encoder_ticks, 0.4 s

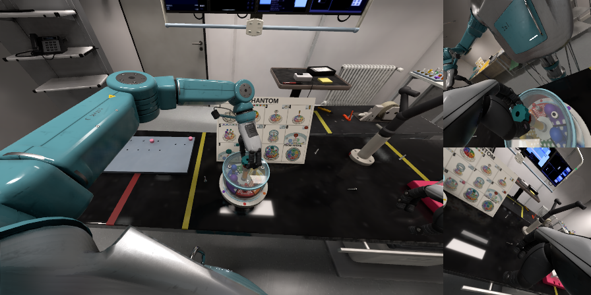R joints 64 84 -62 135 58 -69 56, 393 -325 201, 0 0 -100, 100 0 0, 40, tips 15 19 125, 21 74 125, 4 75 125. L joints 94 24 -101 73 133 -78 -91, 443 80 164, -1 -1 -100, 67 74 -2, 31, tips 15 -24 124, 24 -69 125, 7 -71 126. Torso joints 452. Base. Head 23 45. Camera 103 32 561, 65 27 -71, 39 -92 0
2774,3005,1344,3589,2709,1262,2686,40,15,19,125,21,74,125,4,75,125,3112,2317,897,2874,3560,1157,1009,31,15,-24,124,24,-69,125,7,-71,126,452,0,0,2048,2309,2562

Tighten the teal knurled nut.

2773,3007,1343,3589,2709,1266,2686,40,15,19,125,21,74,125,4,75,125,3100,2100,895,2640,3444,812,500,15,16,-51,116,22,-58,122,6,-56,121,453,0,0,2048,2310,2562
